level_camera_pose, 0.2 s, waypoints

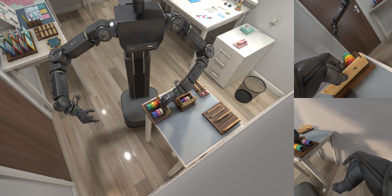R -306 874 427, 45 77 45, 53 18 -83, 39, tips 12 4 104, 12 74 105, 5 37 62, -8 34 56, -18 33 50. L 120 928 549, -26 96 -13, 86 29 42, 0, tips 12 -33 104, 17 -46 105, 3 -44 104, -8 -34 56, -18 -33 50. Base. Camera 986, 1 84 54, 100 -1 0
R423718357545577545553518417039t500500500i500500500m500500500r500500500l500500500 L530732387474596487586529542000t500500500i500500500m500500500r500500500l500500500 B500500500

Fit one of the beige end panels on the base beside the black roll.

Rr500500499 L528732386490599496589511544000t500488495i500505498m501506497
